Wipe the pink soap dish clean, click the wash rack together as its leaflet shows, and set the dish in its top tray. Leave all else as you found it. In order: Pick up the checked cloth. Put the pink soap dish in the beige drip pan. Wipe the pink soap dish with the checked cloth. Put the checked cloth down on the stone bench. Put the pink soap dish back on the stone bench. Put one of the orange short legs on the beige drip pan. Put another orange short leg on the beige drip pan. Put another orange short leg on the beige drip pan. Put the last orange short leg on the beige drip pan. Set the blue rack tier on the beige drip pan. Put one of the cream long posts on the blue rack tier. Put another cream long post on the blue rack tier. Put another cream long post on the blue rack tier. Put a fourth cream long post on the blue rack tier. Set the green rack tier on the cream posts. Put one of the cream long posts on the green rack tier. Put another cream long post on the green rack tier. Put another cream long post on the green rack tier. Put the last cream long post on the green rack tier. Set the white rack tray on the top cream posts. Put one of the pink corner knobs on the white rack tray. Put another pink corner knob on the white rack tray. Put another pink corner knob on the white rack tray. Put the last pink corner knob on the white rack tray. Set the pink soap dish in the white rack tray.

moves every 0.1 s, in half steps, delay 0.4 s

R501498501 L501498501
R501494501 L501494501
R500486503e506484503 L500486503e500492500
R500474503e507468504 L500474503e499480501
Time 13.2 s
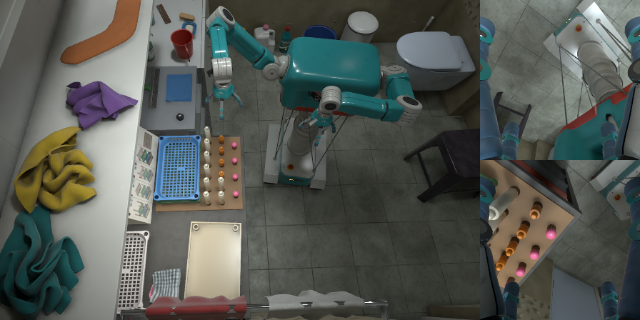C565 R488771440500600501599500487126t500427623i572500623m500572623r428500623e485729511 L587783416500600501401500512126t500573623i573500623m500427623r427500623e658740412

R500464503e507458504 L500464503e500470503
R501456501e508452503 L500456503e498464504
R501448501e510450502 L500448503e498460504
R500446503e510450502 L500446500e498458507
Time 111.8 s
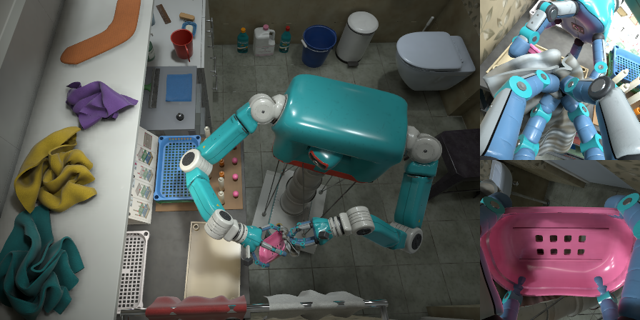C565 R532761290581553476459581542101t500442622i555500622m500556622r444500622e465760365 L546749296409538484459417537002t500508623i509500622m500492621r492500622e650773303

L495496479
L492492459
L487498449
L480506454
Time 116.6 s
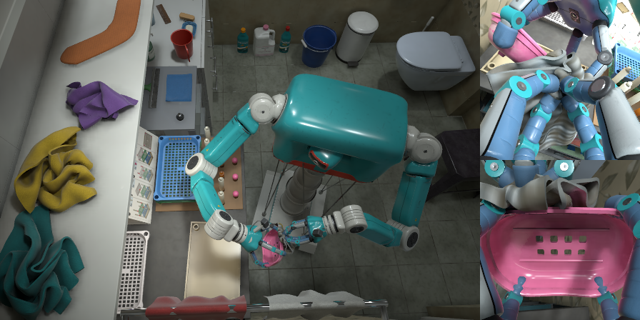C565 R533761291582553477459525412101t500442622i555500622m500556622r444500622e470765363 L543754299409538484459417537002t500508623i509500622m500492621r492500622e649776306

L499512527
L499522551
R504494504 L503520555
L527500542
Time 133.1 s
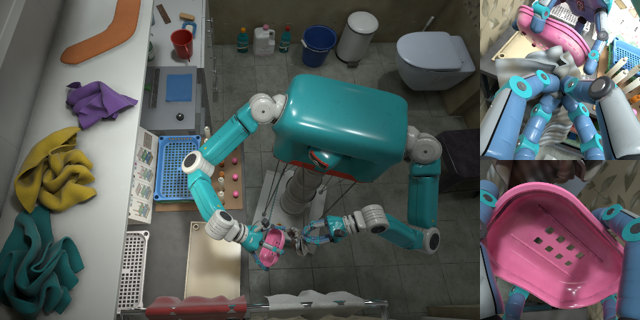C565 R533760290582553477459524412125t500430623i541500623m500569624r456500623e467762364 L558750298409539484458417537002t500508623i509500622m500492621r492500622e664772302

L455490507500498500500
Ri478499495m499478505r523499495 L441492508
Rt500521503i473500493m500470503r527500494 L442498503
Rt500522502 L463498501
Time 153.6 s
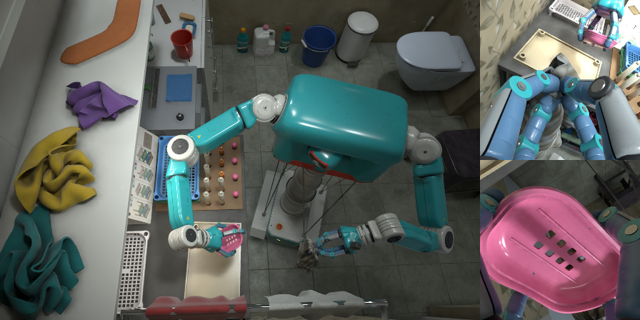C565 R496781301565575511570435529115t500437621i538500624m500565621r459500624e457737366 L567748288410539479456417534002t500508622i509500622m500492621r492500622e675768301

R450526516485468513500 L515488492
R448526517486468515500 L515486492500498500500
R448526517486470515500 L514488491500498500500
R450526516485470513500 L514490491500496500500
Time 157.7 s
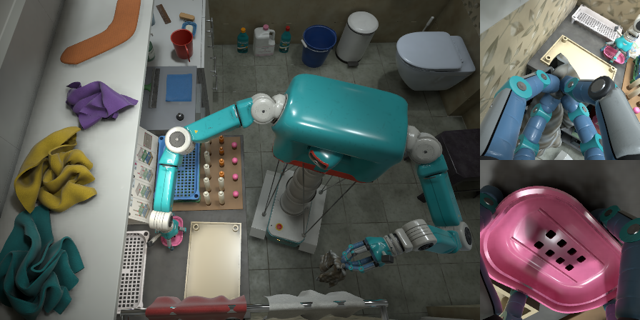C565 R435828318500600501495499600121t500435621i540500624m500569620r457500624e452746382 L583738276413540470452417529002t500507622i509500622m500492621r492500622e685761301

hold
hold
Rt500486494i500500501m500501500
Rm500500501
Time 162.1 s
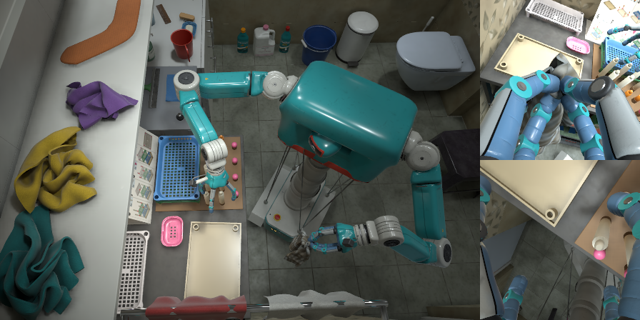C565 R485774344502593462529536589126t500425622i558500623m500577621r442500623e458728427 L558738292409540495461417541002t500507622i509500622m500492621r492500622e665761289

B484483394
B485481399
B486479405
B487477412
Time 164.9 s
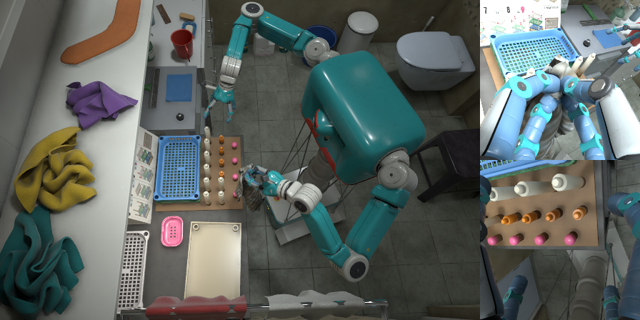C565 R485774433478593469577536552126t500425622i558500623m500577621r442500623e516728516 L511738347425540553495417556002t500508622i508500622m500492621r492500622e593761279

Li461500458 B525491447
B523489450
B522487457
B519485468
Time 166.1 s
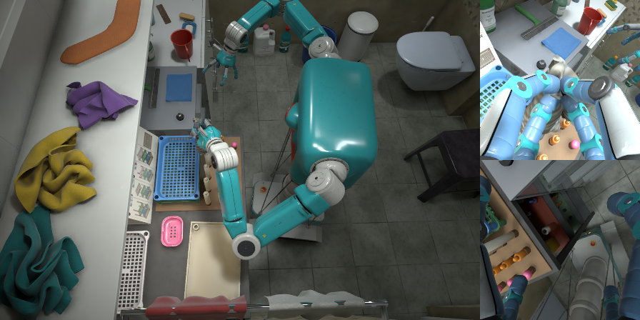C565 R484774480467593482593535512126t500425622i558500623m500577621r442500623e552728542 L469738392456540580520417553002t500508622i508500622m500492621r492500622e511761296

hold
hold
hold
B500500501
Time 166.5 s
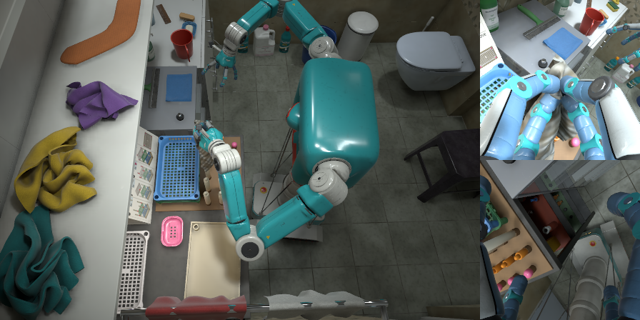C565 R484774479467593481593536513126t500425622i558500623m500577621r442500623e550728541 L470738390455540580520417553002t500508622i508500622m500492621r492500622e514761295

E513503
R504496499 L506496498 E538508
R499498498 E570516
E602523
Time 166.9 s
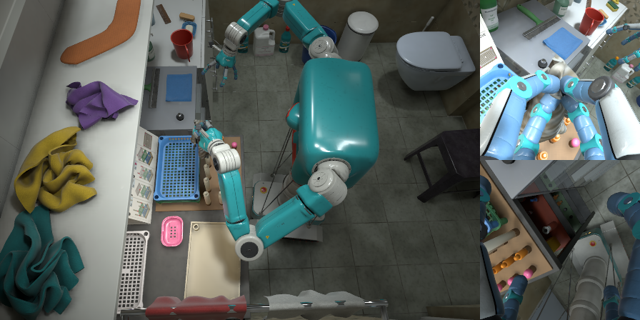C565 R484774479467593482593535513126t500425622i558500623m500577621r442500623e551728541 L470738391455540580520417553002t500508622i508500622m500492621r492500622e513761295

E627529
E643532
E649534
E643532
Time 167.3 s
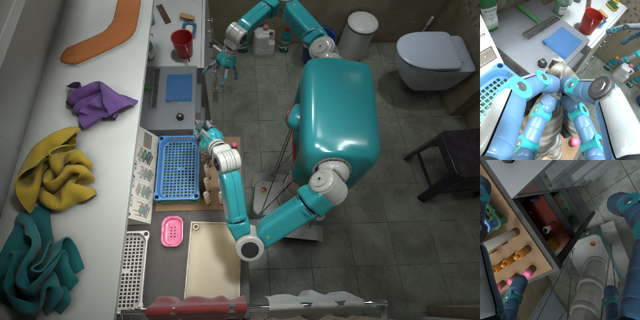C565 R484774479467593482593535513126t500425622i558500623m500577621r442500623e551728541 L470738390455540580520417553002t500508622i508500622m500492621r492500622e514761295

E626529
E599523
R506496502 L504496502 E564515
hold
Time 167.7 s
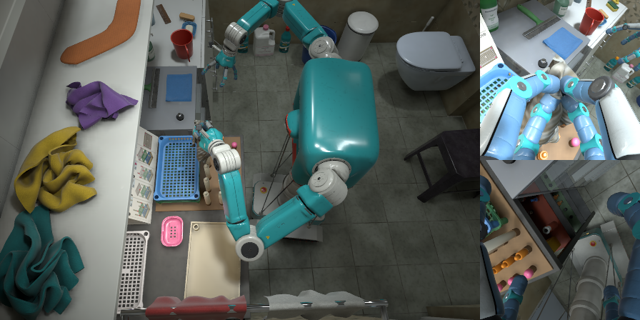C565 R483774479467593482593536513126t500425622i558500623m500577621r442500623e550728541 L470738390455540580520417553002t500508622i508500622m500492621r492500622e514761295

hold
R501498498
hold
hold
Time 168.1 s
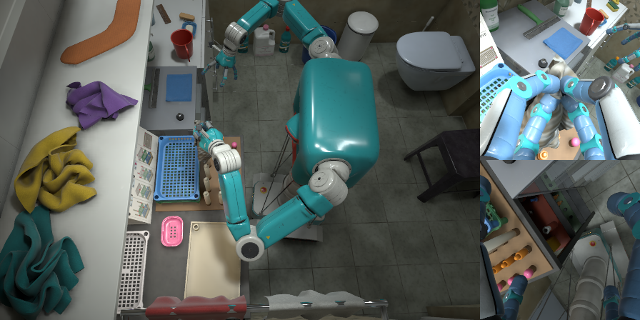C565 R484774479467593482593536513126t500425622i558500623m500577621r442500623e550728541 L471738390455540580520417553002t500508622i508500622m500492621r492500622e514761295

hold
hold
hold
hold
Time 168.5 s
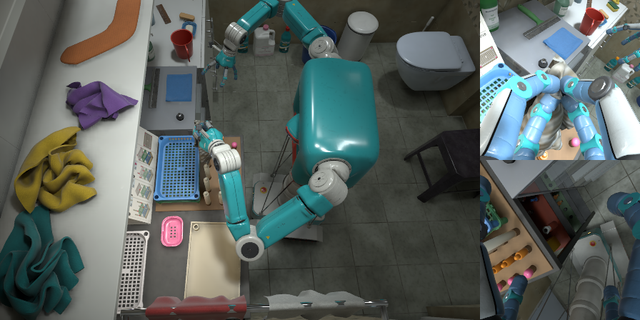C565 R484774479467593481593536513126t500425622i558500623m500577621r442500623e550728541 L470738390455540580520417553002t500508622i508500622m500492621r492500622e514761295

hold
hold
hold
hold
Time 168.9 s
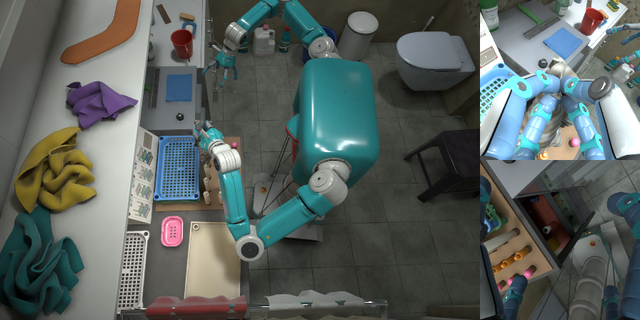C565 R484774479467593481593536513126t500425622i558500623m500577621r442500623e550728541 L470738390455540580520417553002t500508622i508500622m500492621r492500622e514761295

hold
hold
hold
hold
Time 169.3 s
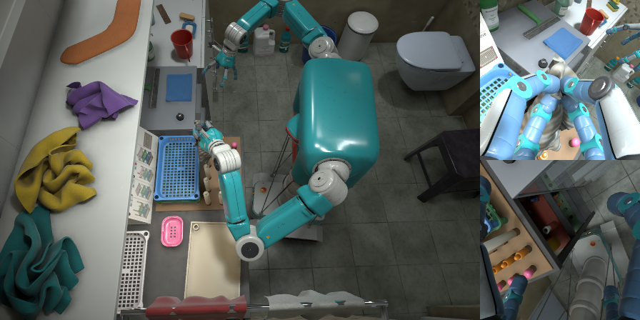C565 R484774479467593481592536513126t500425622i558500623m500577621r442500623e550728541 L470738390455540580520417553002t500508622i508500622m500492621r492500622e514761295

hold
L495498469495492497500
L488498438489484492500
L482500414484478488500
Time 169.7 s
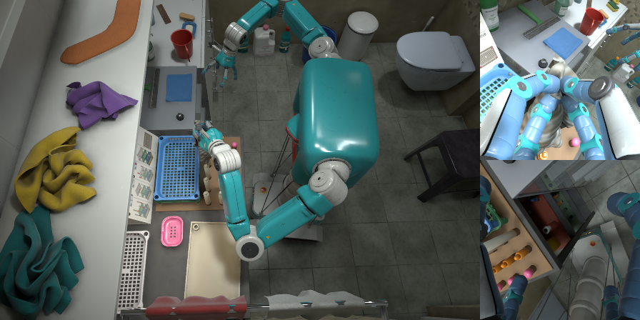C565 R484774479467593481593536513126t500425622i558500623m500577621r442500623e550728541 L470738390455540580520417553002t500508622i508500622m500492621r492500622e514761295

L479500402482474485500
L476500395482472485500
L476500395480472486500
L478500396479472485500
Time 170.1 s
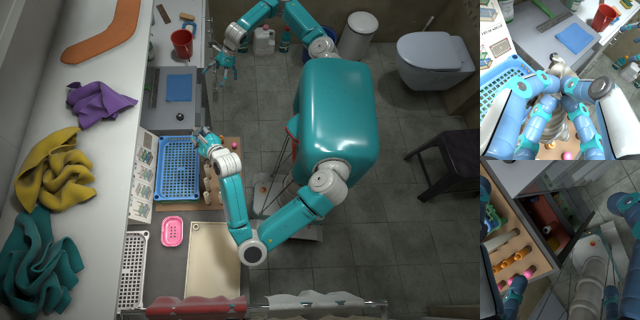C565 R484774479467593481593536513126t500425622i558500623m500577621r442500623e550728541 L468738381451546574512420558002t500508622i508500622m500492621r492500622e515759291

L476500398480472483500
L474502398480472486500
L474506398480472486500e519470477
L474512398480472486500e518478481
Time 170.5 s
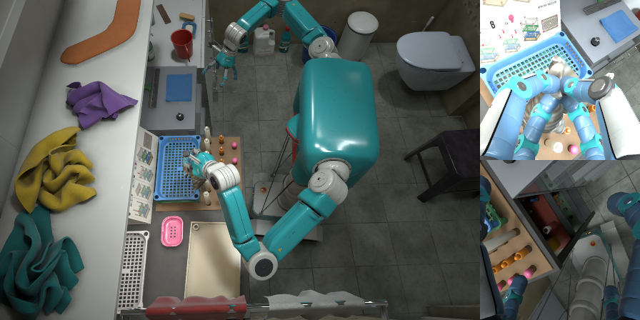C565 R484774479467593481592536513126t500425622i558500623m500577621r442500623e550728541 L463740358443562555490429570002t500507622i508500622m500492621r492500622e521750279

L473518400480472486500
L471526402482474487500
L469534405485476487500
L468538407485476487500
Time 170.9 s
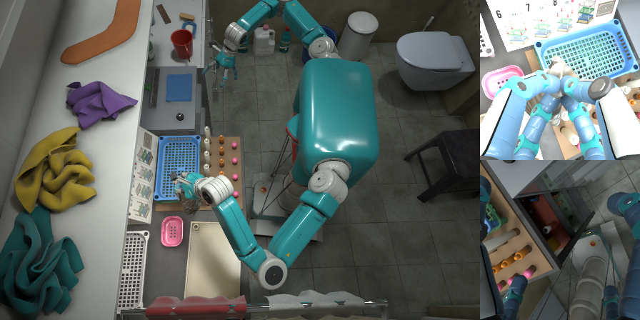C565 R484774479467593481593536513126t500425622i558500623m500577621r442500623e550728541 L457741335442575533467442574002t500507622i508500622m500492621r492500622e526742272

L467542408484476488500
L467544408484476488500
L467544411484478488500
L467544411484478488500
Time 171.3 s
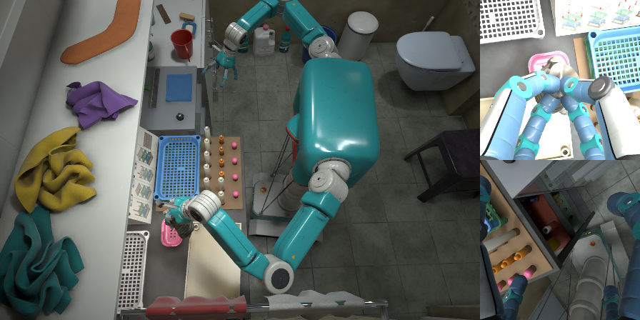C565 R484774479467593481592536513126t500425622i558500623m500577621r442500623e550728541 L450749313446583512448455573002t500507622i508500622m500492621r492500622e530739269

L467546411485478490500
L467548411485478490500
L469550415485480490500
L479556429491484491500
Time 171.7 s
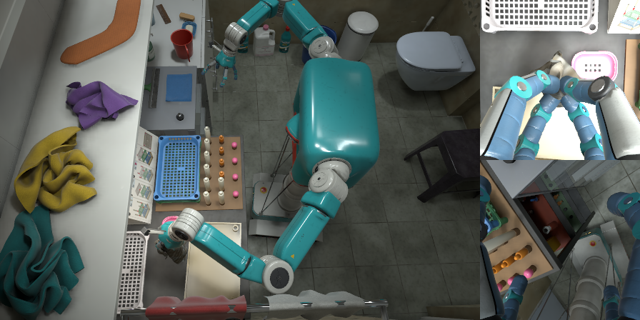C565 R484774479467593481592536513126t500425622i558500623m500577621r442500623e550728541 L443759292453588493433470567002t500507622i508500622m500492621r492500622e530738269

L489560443496490492500
L495568455500496493500
L499570463505498493500e495532511
L502572470505500493500
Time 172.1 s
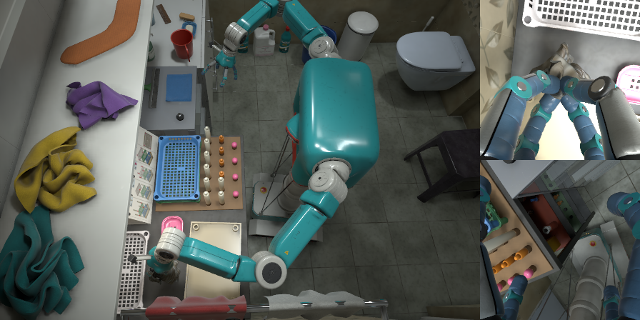C565 R484774479467593481592536513126t500425622i558500623m500577621r442500623e550728541 L436771273463590477421483559002t500507622i508500621m500492621r492500622e526739272

L502572472505500493500
L502570484507500493500
L503572500510500492500
L502568514510500492500
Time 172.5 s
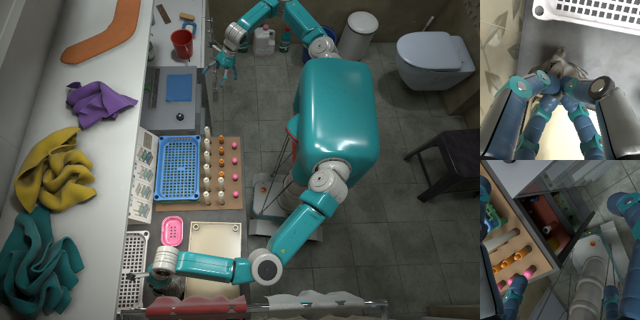C565 R484774479467593481592536513126t500425622i558500623m500577621r442500623e550728541 L435787263469593477418487556002t500507622i508500621m500492621r492500622e524743274

L501566523510500492500
L501560523509500494500
L500556517507500497500
L502552511
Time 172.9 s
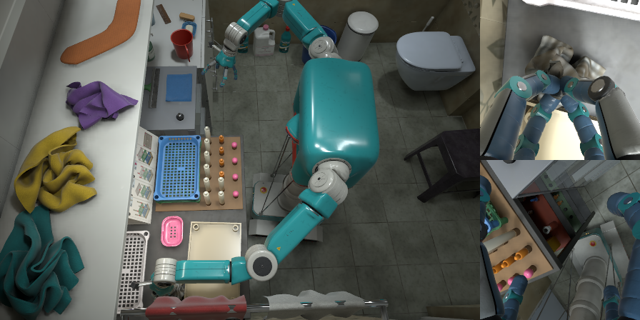C565 R484774479467593481592536513126t500425622i558500623m500577621r442500623e550728541 L436803261475595483418488555002t500507622i508500621m500492621r492500622e522749278

L503544507
L502524501
hold
hold
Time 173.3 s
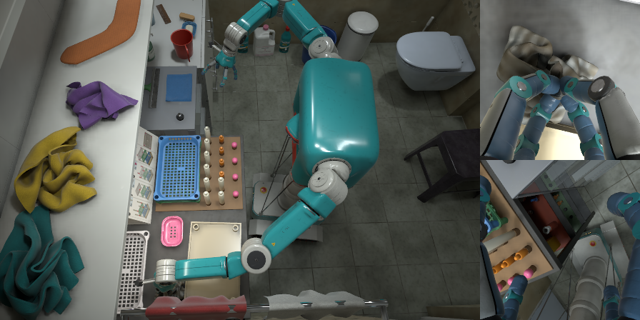C565 R484774479467593481592536513126t500425622i558500623m500577621r442500623e550728541 L436817265478597489417487555002t500507622i508500621m500492621r492500622e518754284

L502498501
L503498500
hold
L499498509
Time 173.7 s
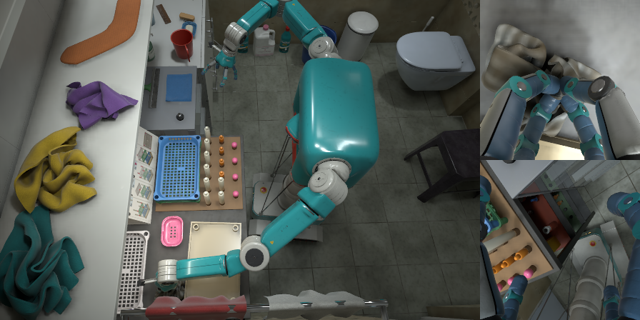C565 R484774479467593481593536513126t500425622i558500623m500577621r442500623e550728541 L436822266478597489417487555002t500507622i508500621m500492621r492500622e518757286

L493500524
L489502534
L489502534
L493502524
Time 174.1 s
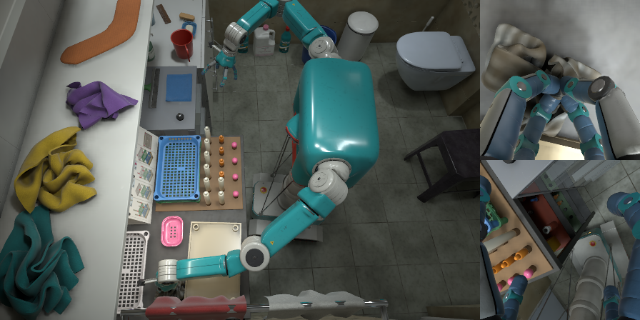C565 R484774479467593481593536513126t500425622i558500623m500577621r442500623e550728541 L436822266478597489417487555002t500507622i508500621m500492621r492500622e518757286

L498500510
hold
hold
Lt500470474i463500462m500537462r537500460
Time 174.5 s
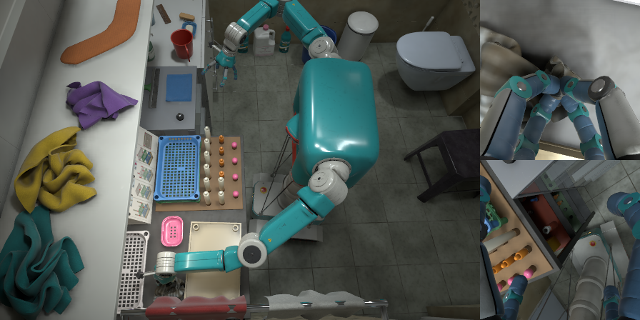C565 R484774479467593481593536513126t500425622i558500623m500577621r442500623e550728541 L434823273478597489417487555002t500507622i508500621m500492621r492500622e516757288

Lt500486488i479500482m500521482r522500481
Lt500511499i508500499m500492499r492500498
Lt500524501i524500502m500476502r476500501
Lt500527501i527500502m500474502r474500501
Lt500518501i521500502m500478502r479500502
Lt500506501i508500501m500487501r486500501
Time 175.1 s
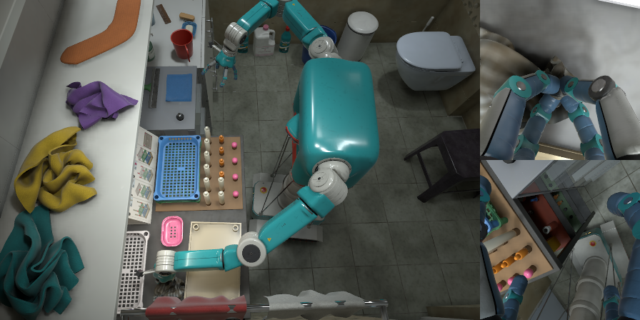C565 R484774479467593481593536513126t500425622i558500623m500577621r442500623e550728541 L433823273478597489417487555003t500508622i509500621m500491621r491500622e516757289

Lt500500501m500496501r491500501
Lm500501500
Lt500499500i499500500
Lm500502500r498500500
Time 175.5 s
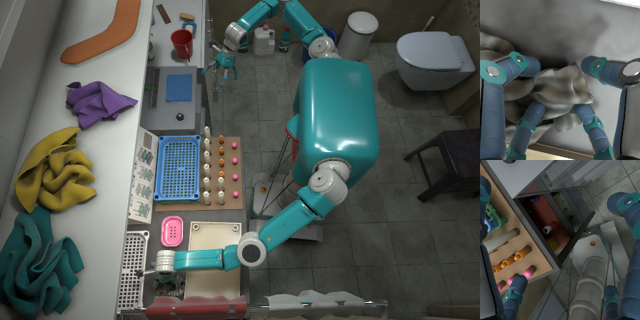C565 R484774479467593481592536513126t500425622i558500623m500577621r442500623e550728541 L433823273478597489417487555053t500534623i533500623m500467622r468500622e515757289

Lr499500500
Lr501500501
L502494501r502500501
L503492500r502500501
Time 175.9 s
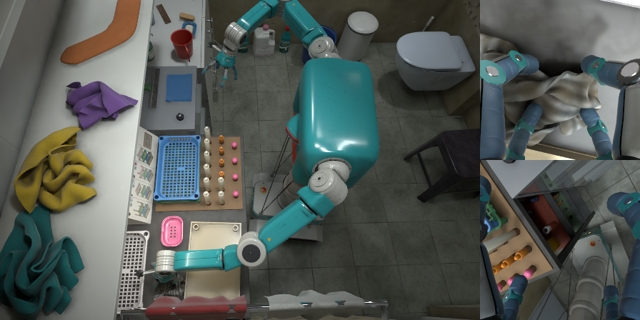C565 R484774479467593481592536513126t500425622i558500623m500577621r442500623e550728541 L433823273478597489417487555053t500533624i533500623m500466623r463500623e515757289

L501490498r503500500
L501484498
L501474498r502500499
L503464500
L502452501r501500500
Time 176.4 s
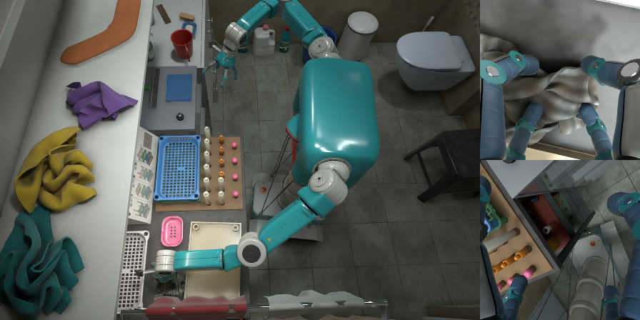C565 R484774479467593481593536513126t500425622i558500623m500577621r442500623e550728541 L433822273478597489417487555052t500533624i533500623m500467623r464500624e516757289

L503452500
L503470500
hold
hold
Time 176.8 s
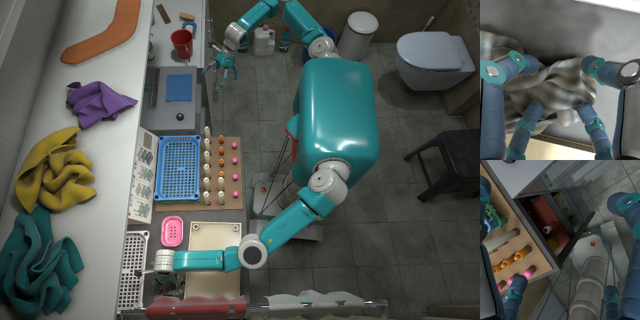C565 R484774479467593481593535513126t500425622i558500623m500577621r442500623e550728541 L433818273478597489417487555052t500533624i533500623m500467623r467500623e516756287

L504474508501504498500t500499500i499500500m500501500r501500500
L511448520500508497500e509492487
L523436543500516497500
L537442565498524496500
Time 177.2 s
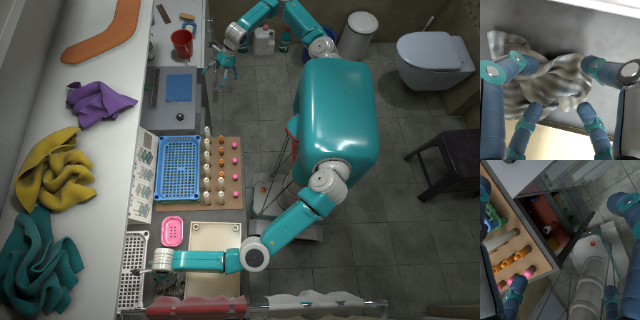C565 R484774479467593481592536513126t500425622i558500623m500577621r442500623e550728541 L433812273478597489417487555052t500533624i533500623m500467623r467500623e517753285

L542442576498530496500
L542444576497530493500
L541444578497530493500
L541446580499530494500
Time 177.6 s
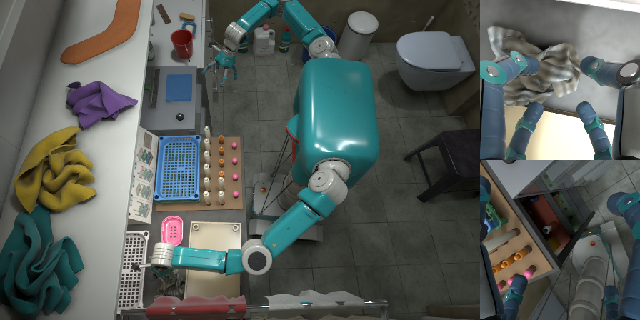C565 R484774479467593481593536513126t500425622i558500623m500577621r442500623e550728541 L436803278479597490421489560051t500532623i532500623m500468623r468500623e519752282

L543456582500530493500
L545468585500530493500
L546482588499530494500
L546492591499530494500
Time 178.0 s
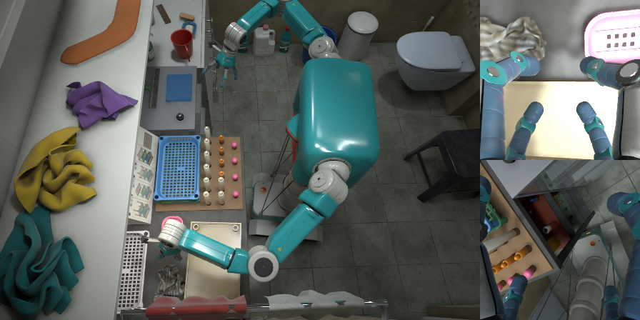C565 R484774479467593481593535513126t500425622i558500623m500577621r442500623e550728541 L444791295480598493436493576051t500532623i532500623m500468623r468500623e523749277

L546496591499530494500e483500517
L547496589499530494500e479492519
L547498589497530493500e475484522
L546498591497528493500e470486528
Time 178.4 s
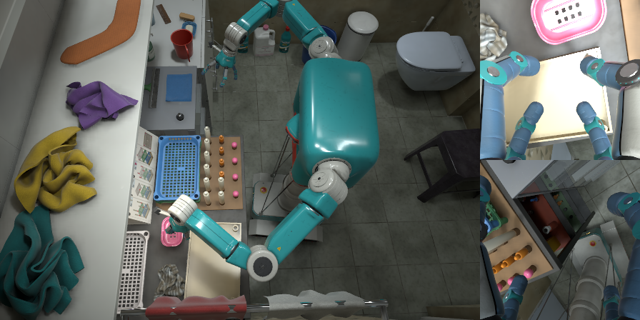C565 R484774479467593481593535513126t500425622i558500623m500577621r442500623e550728541 L454784314483599496455496589051t500532623i532500623m500468623r468500623e521748278

L546498591499528494500e469480530
L546498591499530494500
L547496589499530494500e465490546
L547498589500528493500e464486551
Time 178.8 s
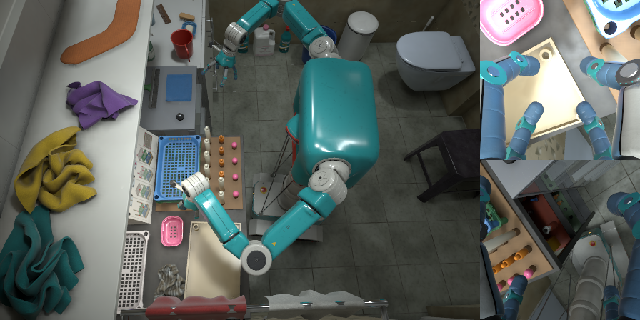C565 R484774479467593482592536513126t500425622i558500623m500577621r442500623e550728541 L464784334487599498476499597051t500532623i532500623m500468623r468500623e517746282

L546498591499530494500
L544504590499532494500
L539522576499532494500
L530544558499532494500
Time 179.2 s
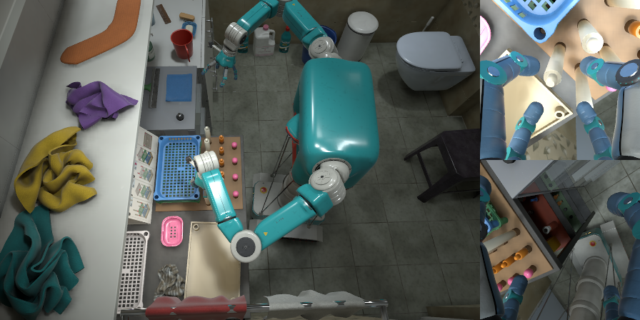C565 R484774479467593482593536513126t500425622i558500623m500577621r442500623e550728541 L472784352490600499496500600051t500532623i532500623m500468623r468500623e509743291

L519572535499532494500
L508586516499530494500
L502578504499524494500
L500558500501518496500
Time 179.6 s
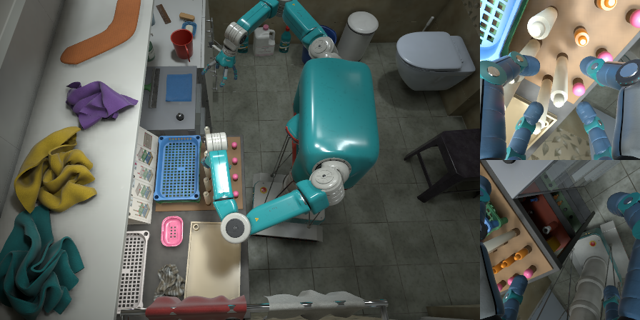C565 R484774479467593481592536513126t500425622i558500623m500577621r442500623e550728541 L483787373495600500522501598051t500532623i532500623m500468623r468500623e503744304

L501530498501510498500
L503508500
hold
hold
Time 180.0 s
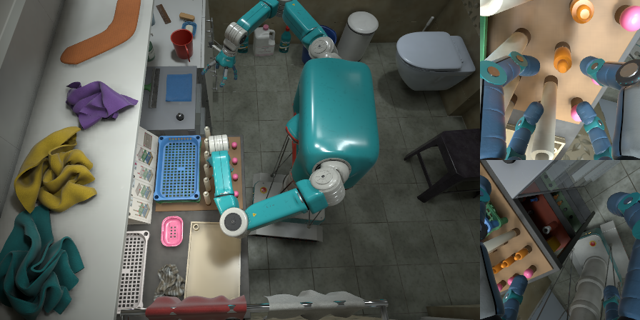C565 R484774479467593482593536513126t500425622i558500623m500577621r442500623e550728541 L485804378500600499543501590051t500532623i532500623m500468623r468500623e503752309

L506514499t500495500i495500500m500504500r505500500
L510532497t500487500i488500500m500512500r512500500
L507542497t500487500i488500500r512500500
L503542500t500487500i487500500m500512500r513500500
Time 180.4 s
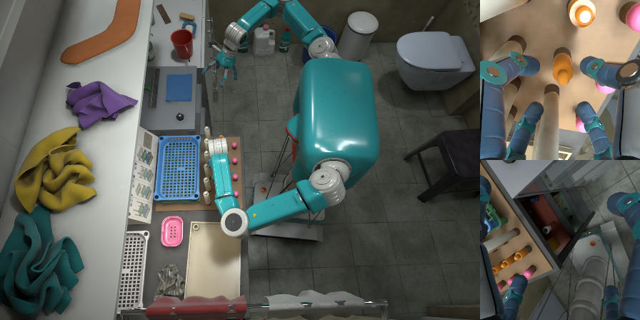C565 R484774479467593481592536513126t500425622i558500623m500577621r442500623e550728541 L485808378501600500547500588051t500532623i532500623m500468623r468500623e504754309

L502530501t500494500i494500500m500511500r506500500
L500512500t500495500i494500500m500505500r506500500
L501502498t500498499i495500499m500505499r505500499
Lt500494497i493500497m500505497r507500497
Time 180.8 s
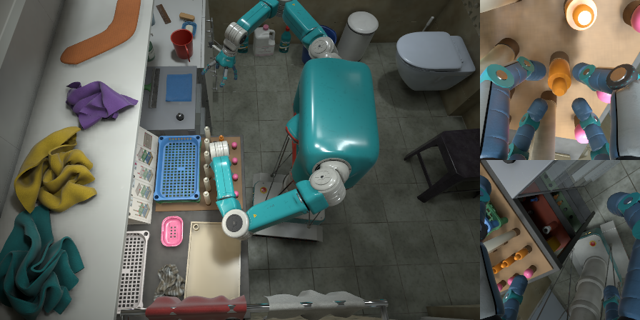C565 R484774479467593481593536513126t500425622i558500623m500577621r442500623e550728541 L486813378501600500547500588037t500524624i526500624m500474623r474500624e505757308

Lt500490495i488500494m500512494r512500494
Lt500487493i483500490m500516491r516500491
Li484500491r515500492
Lm500515492
